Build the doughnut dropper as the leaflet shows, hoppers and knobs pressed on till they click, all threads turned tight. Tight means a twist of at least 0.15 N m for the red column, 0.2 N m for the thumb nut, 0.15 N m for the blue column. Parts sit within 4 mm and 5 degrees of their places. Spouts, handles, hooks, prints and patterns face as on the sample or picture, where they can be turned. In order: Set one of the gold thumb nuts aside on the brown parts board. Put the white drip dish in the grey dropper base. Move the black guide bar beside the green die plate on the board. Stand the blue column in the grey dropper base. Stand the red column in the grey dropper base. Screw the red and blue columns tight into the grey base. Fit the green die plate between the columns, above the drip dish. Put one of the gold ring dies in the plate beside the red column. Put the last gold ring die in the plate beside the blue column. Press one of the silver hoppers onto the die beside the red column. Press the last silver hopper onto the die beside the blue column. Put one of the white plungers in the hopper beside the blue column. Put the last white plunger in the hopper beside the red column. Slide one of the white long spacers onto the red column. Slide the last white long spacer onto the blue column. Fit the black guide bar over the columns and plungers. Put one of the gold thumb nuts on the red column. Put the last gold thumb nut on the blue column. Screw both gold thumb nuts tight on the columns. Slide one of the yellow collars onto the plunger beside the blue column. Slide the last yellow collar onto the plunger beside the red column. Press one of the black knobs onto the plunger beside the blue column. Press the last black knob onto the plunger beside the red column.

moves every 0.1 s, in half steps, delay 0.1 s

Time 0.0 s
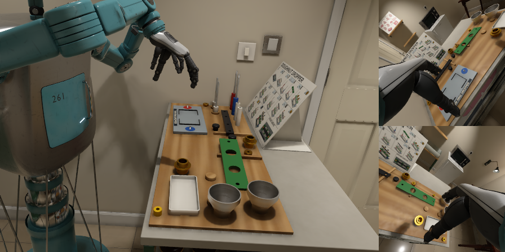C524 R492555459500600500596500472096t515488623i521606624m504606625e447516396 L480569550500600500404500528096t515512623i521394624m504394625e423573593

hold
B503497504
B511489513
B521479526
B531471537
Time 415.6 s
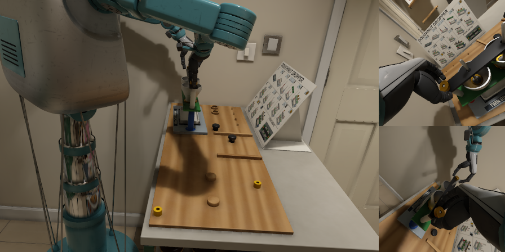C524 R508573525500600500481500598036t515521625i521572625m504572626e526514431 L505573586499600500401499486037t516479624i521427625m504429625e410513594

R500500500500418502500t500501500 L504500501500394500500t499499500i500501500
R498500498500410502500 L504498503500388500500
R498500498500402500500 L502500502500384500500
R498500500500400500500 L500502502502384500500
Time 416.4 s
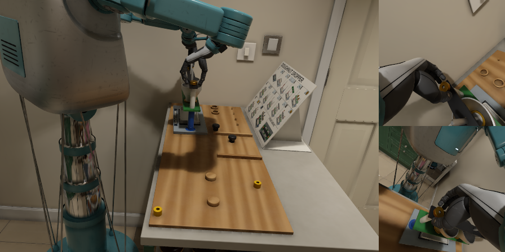C524 R508573524500600500401500517036t515521624i521572625m504572626e529516453 L506573587500600500500500400035t515478624i521428625m504428625e432516569

R500500500500466500500 L496500499500466500500
hold
hold
hold
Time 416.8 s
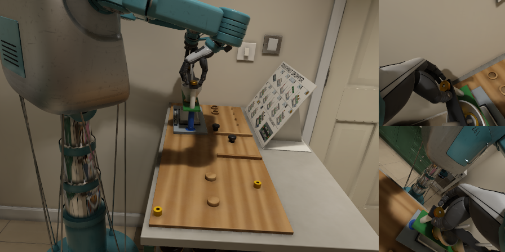C524 R508573524499600501400499497036t515522624i521572625m504572626e528516459 L505573587500600499520499402035t515478624i521428625m504428625e438513557

hold
hold
Rt500505500i500495500m500495500 Lt500495500i500503500m500504500
Rm500494500 L500500500i500504500m500505500
Rt500505500i500495500 Lt500495500
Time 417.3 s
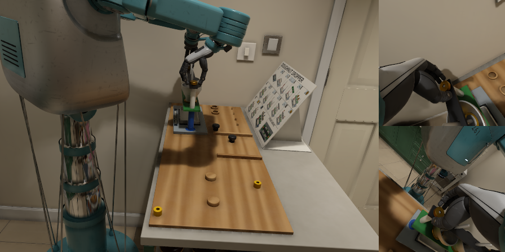C524 R508573524500600501400500497032t515523625i521570626m504570626e528516459 L505573587500600499520499402032t515476625i521429625m504430625e438513557

Rt499500500i500494500m500494500 Lt501500500i500504500m500505500
Rt500499500i500495500m500494500 Lt500501499i500503500m500505500
Ri500494500m500494500 Li500504500m500505500
Rt500503499i500498499m500499499 Li500504500m500505500
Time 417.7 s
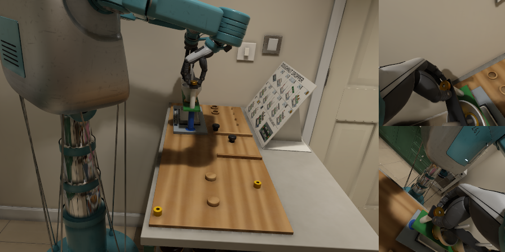C524 R508573524500600500400500497025t515524625i521564626m504563626e528516459 L505573587500600499520499402026t515476624i521434625m504436625e438513557

Rt500510498i500495498m500498498 Li500504500m500499500
Rt501516496i500492497m500497498 Lt500496500i500501500m500501500
Rt501518496i499490497m500495498 Lt501489498i500504498m500503498
Rt501516496 Lt501486497i500506498m501505498
Ri499489497 Lt501490498i500505498
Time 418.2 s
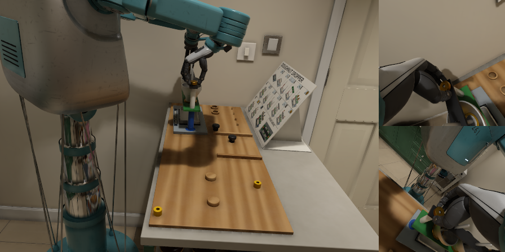C524 R508573524500600500400500497022t515527624i521564625m504563625e528516459 L505573587500600499520499402023t515474624i521436625m504437625e438513557

R500500500500506500500t502515496 L502500500500506500500t501490498i500506498
R500500500500526500500 L504500501500526500500
R500500500498544500500 L502500500500544500500i499507499
R500500500498550500500 L502500500500552500500t501488497i499507498m500506498
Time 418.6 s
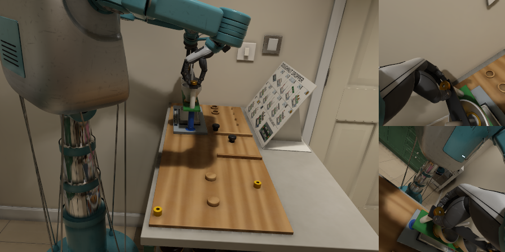C524 R508573524500600500400500510022t514527624i521564625m504563625e528516457 L505573587500600500508500400023t515474624i521436624m504437625e436514561

R500500500500556498500 L502500498500562500500t501485497i499508498e455496577
R500500500500576498500e499486431 L502500498500586500500
R500500500500594500500 L500500498498606500500
R500500500502596500500 L500500498498612500500
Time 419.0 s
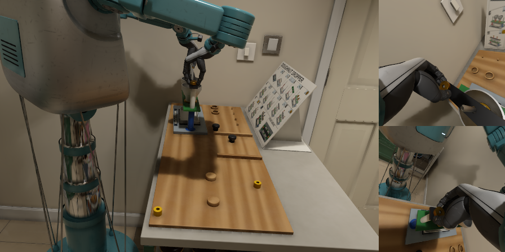C524 R508573524501600499423501564022t514527624i521564626m504563625e528514442 L506573587499600500446499416022t515474624i521437625m504437625e422513584

R502500500502590500500 L500500498498610500500
R502500500502580500500 L500500498498602498500e452492544
R502500500500570500500 L498500498498592498500t501488497i500507498
R500500500500566498500 L500500500500582498500t501486496i500508498e484492514
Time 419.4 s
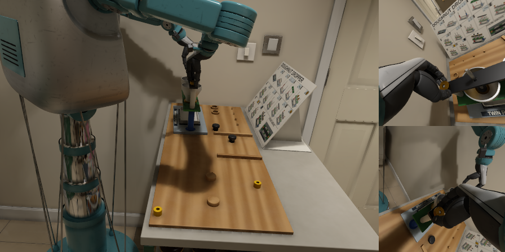C524 R508573525500600499472501596022t514527624i521564626m504563625e527512432 L505573586499600499403499475022t515473624i521436625m504437625e411512593

R500500500500568498500 L500500500500576500500
R502500498500574500500 L500500498500574500500
R502500500500582500500 L500500498500574500500
R502500500502582500500e500530530 L500500500500568500500
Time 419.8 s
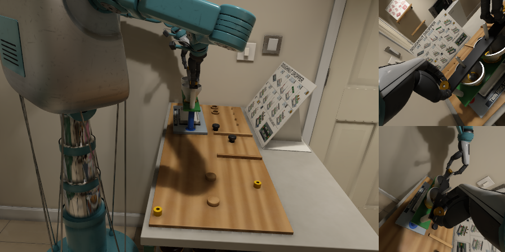C524 R508573525500600499518501598021t514527624i521564626m504563625e526515431 L505573586499600500403499523022t516474624i521437625m504438625e411513593

R502498500502552500500 L500500498500542498500
L500500498500516498500
hold
hold
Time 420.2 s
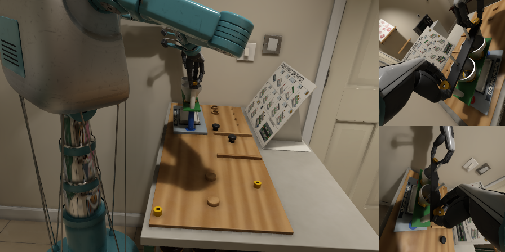C524 R508573525500600500547500588022t514527624i521564626m504563625e526519436 L505573586500600499412501547022t516474624i521437625m504438625e416516589

Rt502511498i500492498m501496499 Lt499491498i500505499m500503499
R502500500500498500500t501503499i500498499m500499499 L500500498500498500500t500497500i500501500m500501500
R500500500500492500500t500499500i500501500m500501500 L500500500500492500500t500501500i500499500m500499500
R500500498500480500500t500499500i500502500m500502500 L500500500500482502500t500501500i500498500m500498500
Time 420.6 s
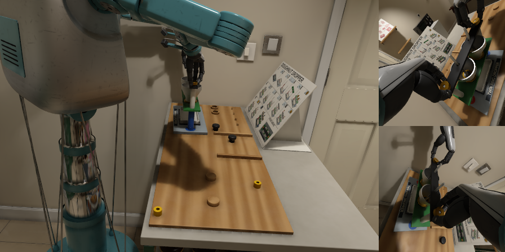C524 R508573525500600500546500589023t515526624i521564626m504563625e526519436 L505573586500600499411500546023t516475625i521436625m504437626e416516589

R500500498498454500500t500499500i500502500m500502500 L500500500500460502500t500501500i500498500m500498500
R498500498498430500500t500498500i500502500m500503500 L500500500500440500500t500502500i500497500m500497500
R498500498500420500500t500495500i500507500m500508500 L500500500500430500500t500505500i500494500m500493500
R500500498500422502500t500496500 L500500500500426500500t500503500m500493500e491490509
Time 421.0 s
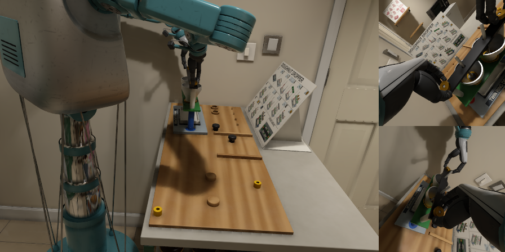C524 R508573525501600499509501600028t515524624i521567626m504566625e526515432 L505573586499600500401499514028t516477625i521433625m504434626e412514593

R502500500500424502500t500498500i500505500 L502500500500416500500t500501500i500496500e499512496
R500500500500424500500i500501500 L502500500500404500500i500498500
R498500498500418500500 L502500502500394500500t499499500
R498500498500410500500 L504498503500388500500
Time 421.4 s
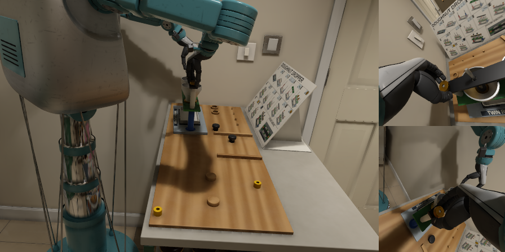C524 R508573524501600499454501589037t515521624i521573626m504573625e527512434 L505573586499600499412499452036t516479625i521429625m504428626e412514592

R498500498500404502500 L502500502502384500500
R498500500500400502500e507510582 L500502502502384500500
R500500500500412500500 L498502500502402500500
R500498500500432500500 L498500500500426502500
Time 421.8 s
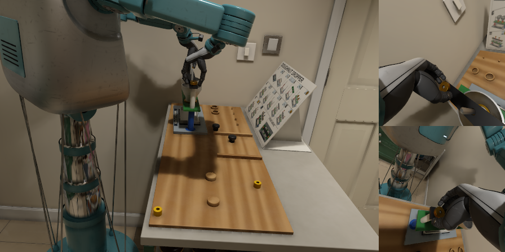C524 R508573524500600500405500532036t515521624i521573626m504573625e529514450 L506573587501600500483500401036t515479625i521428625m504428626e429517573

R498500500500444500500 L498500500500440502500
R500500500500450500500 L496502497500448502500
R502500500498468500500 L496500497502468500500
L498498500502488500500
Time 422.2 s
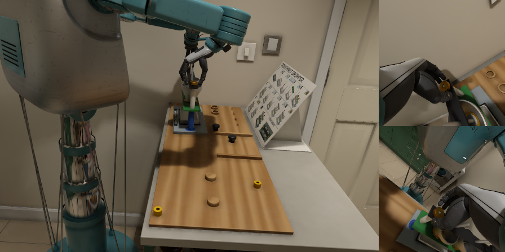C524 R508573524499600500400499497036t515521624i521573626m504573625e528515460 L505573587500600499520499402036t515479625i521428625m504428626e438514556

R498500500500498498500
hold
hold
hold
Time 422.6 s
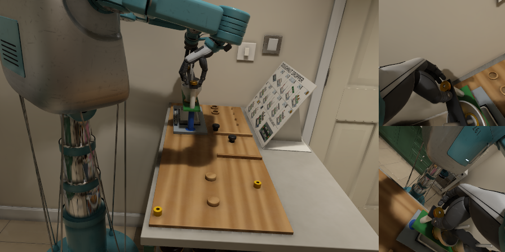C524 R508573524500600500400500496036t515521624i521573626m504573625e528515460 L505573587500600500521500402036t515479625i521428625m504428626e438514555

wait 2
Rt500505500i500493500m500495500 Lt500494500i500505500m500506500
hold
Rt500505500i500493500m500495500 Li500505500m500506500
Rt500504500i500493500m500494500 Lt500500499i500505500m500506500
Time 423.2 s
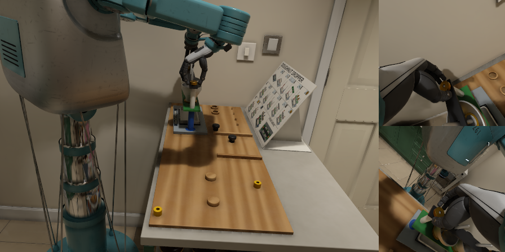C524 R508573524500600500400500496028t515525624i521567626m504569626e528515459 L505573587500600500520500402027t515475625i521432625m504433626e438514555

Rt500499500i500493500m500495500 Lt500501500i500505500m500506500
Ri500498500m500494500 Li500505500m500506500
Rm500494500 Lt501494499i499502499m500501499
Rt500503499i499495498m500499499 Lt501486497i499505498m500502498
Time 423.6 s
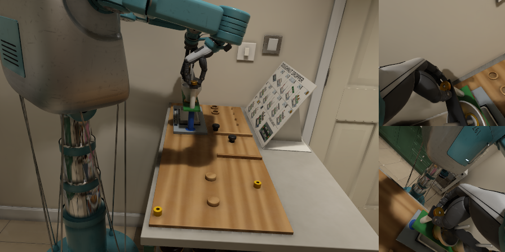C524 R508573524500600500400500496024t515524625i522563626m504564626e528515459 L505573587500600500521500402025t515476625i522436626m504437626e438514555

Rt501510498i499491497m500498498 Lt502481495i499508497m500503497
Rt501515497i499488497m501497498
R502500500t501517496i499486496m501495498 Li500510497m501506498
hold
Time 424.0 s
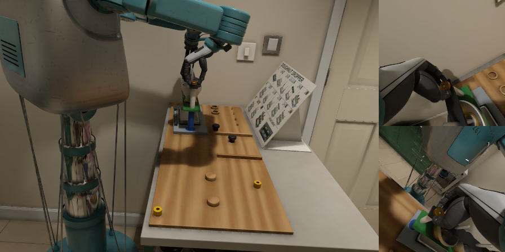C524 R508573524500600500400500496021t515526624i521562626m504563625e528515459 L505573587500600500520500402022t515473624i521436625m504437625e438514555

R502500500500510500500m500494498 L502500500500510500500e493496525
R502500502500532500500 L502500500500530500500e474500569
R500500502500548500500 L502500502500544500500
R502500502500554500500 L502500502500552500500
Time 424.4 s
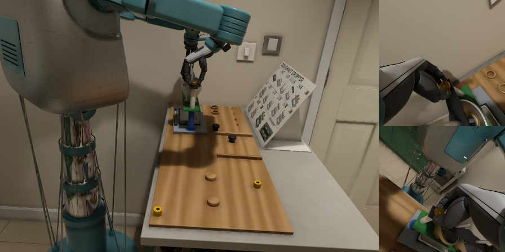C524 R508573524500600500401500511021t514526624i521561626m504563625e529515455 L505573587500600500506500400021t515473624i522436625m504437625e433514566

R502502502500568500500e502490440 L502500500500570500500
R502502502500588498500 L502500500498594500500
R504500503502598498500 L502500500498610500500e427494591
R504500501502598500500 L502500498498614500500
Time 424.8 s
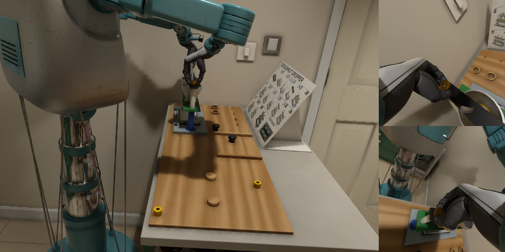C524 R508573524501600499416501554021t514526624i521561626m504563625e529513445 L505573587500600500460500408021t516473624i522436625m504437625e424515580

R504500501502588500500 L500500498498608500500e438490558
R504500501502576500500 L500500498498598500500
R504500501502568500500 L500500498500590500500e475486523
R504502499500566500500 L500500498500580498500
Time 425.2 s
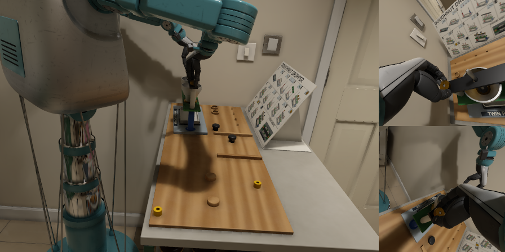C524 R508573525500600499465501594021t514526624i521561626m504563625e527511433 L505573587499600500407499464021t516473624i522436625m504438625e412513593

R504502499500568498500 L500500498498574498500
R504500499500574498500 L500500498498574500500t500485496
R504500499500582500500 L500500498500574500500
R504500499502574500500 L500500498500562500500
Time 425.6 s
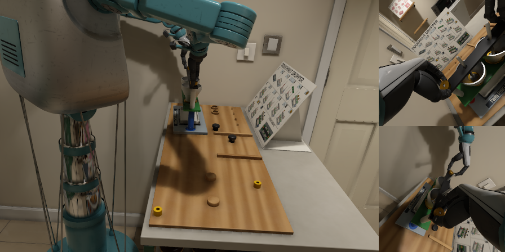C524 R508573525500600499514501599021t514526624i521561626m504563625e527514432 L505573587500600500402500520021t516473624i522436625m504438625e411514593

R505500497502544498500 L500500498500536500500
hold
L498500498502502500500
hold
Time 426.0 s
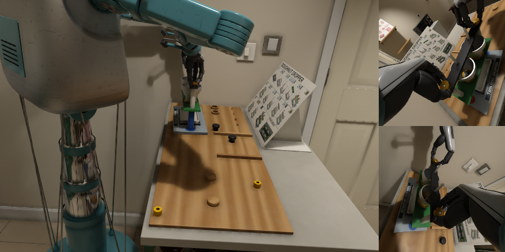C524 R508573525500600501547499588021t515526624i521561626m504563625e526518436 L505573587500600499412500547021t516473624i522436625m504438625e416516588

L500500498
R500500498500500500500
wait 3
R500500500
hold
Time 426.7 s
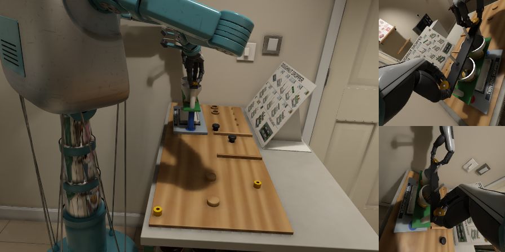C524 R508573525500600501547499588021t515526624i521561626m504563625e526518436 L505573587500600500412500547021t516473624i522436625m504437625e416516589

hold
hold
R503500496t502513497i500490497m500496498 Lt500487497i499508498m500504499
R503500496498498500500t501505499i500496499m500498499 L500500498500498500500t500495499i500503499m500502499
R503500496498492500500t500499500i500501500m500501500 L500500498500492500500t500501500i500499500m500499500
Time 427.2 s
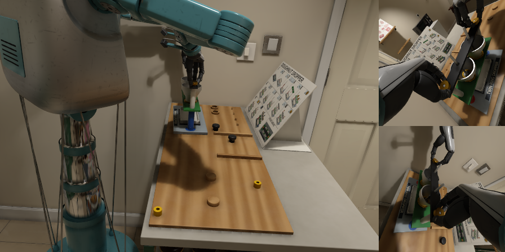C524 R508573525500600500546500589021t515526624i522561626m504563625e526518436 L505573586500600500411500546022t515473624i521436625m504437626e416516589

R503500496498480500500m500501500 L500500500500482500500t500501500m500499500
R501500496498452500500t499498500i499501500m500502500 L500500500500458500500t500502500i500498500m500498500
R500502498498426500500t499498500i499501500m500502500 L500500500500436500500t501502500i500497500m500498500
R498502498500418502500t499495500i500504499m500506500 L500500500500428500500t501505500i500494500m500494500e479488519
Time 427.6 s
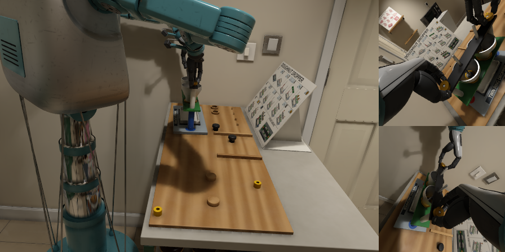C524 R508573525501600499523501597026t515524624i521565627m504565626e526516433 L505573586500600500403500526026t515476624i522434625m504435626e413515591

R498500498502422502500t500495500i500510498m500507500 L502500500500424500500t500504500m500491499
R500500498502424502500t500498500i500509498 L502500500500414500500t500502500e505516493
R502500498500424500500 L502498500500402500500m500497500
R500500500498418500500i500501500 L502500502500392498500
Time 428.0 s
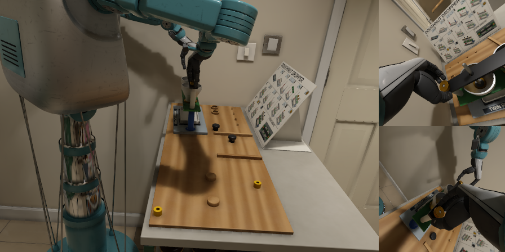C524 R508573524500600500466500594038t514520624i521574625m504572626e527511432 L505574586499600500406499467037t515479624i522428625m504427625e411515593

R500500500500410500500t501501500i500498501 L504500503500388498500
R500498500500402502500 L502500502500386500500m500501500e571502427
R498498500500400502500 L500500502500386502500
R498498500502416500500 L500500502502406500500e568490412
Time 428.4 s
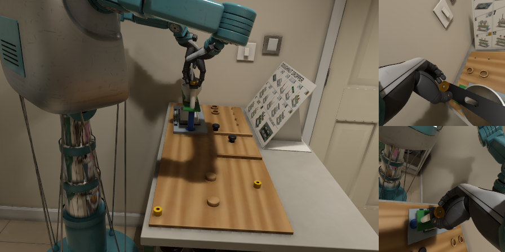C524 R508573524500600499410500544036t515521624i521573626m504572626e529514447 L506573587500600499469499405036t515479624i522428625m504428625e426517577

R500500500500438500500 L498502500502432502500
R500500500500450500500 L498498500500446502500
R500500500500452500500e498496544 L498500500500450500500
R500500498500464500500 L498500500500464500500
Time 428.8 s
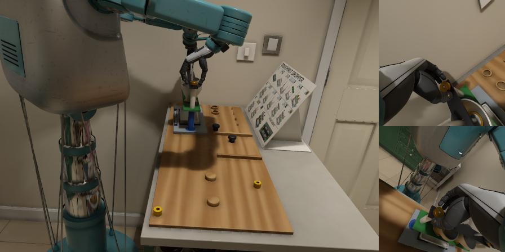C524 R508573524500600500400500504036t515521624i521572626m504572626e529515458 L506573587500600499514499401036t515479624i522428625m504428625e436514560

R500500500 L498500498
hold
R500500502498500498500
R500500500
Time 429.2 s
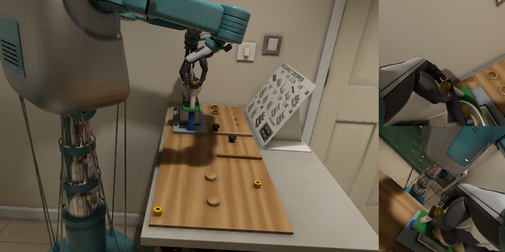C524 R508573524500600500400500497036t515521624i521572626m504572626e528514460 L505573587500600499521499402036t515479624i522428625m504428625e438513555

R500500500500500500500
hold
hold
Ri500498500m500499500 Li499501500m500501500
Rt500505500i500494500m500494500 Lt500495500i499505500m500505500
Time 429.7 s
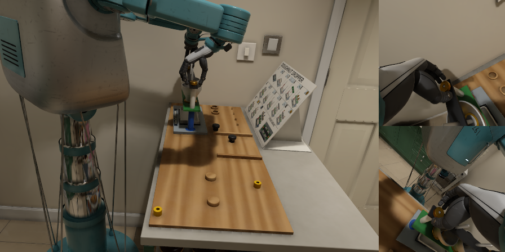C524 R508573524500600500400500496036t515521624i521572626m504572626e528514460 L505573587500600500520500402036t515479624i522428625m504428625e438513555

hold
Rt500505500i500494500m500494500 Li500505500m500505500
Rt500504500i500494500m500494500 Lt500496500i500505500m500505500
Rt500499500i500494500m500494500 Lt500501500i500505500m500505500
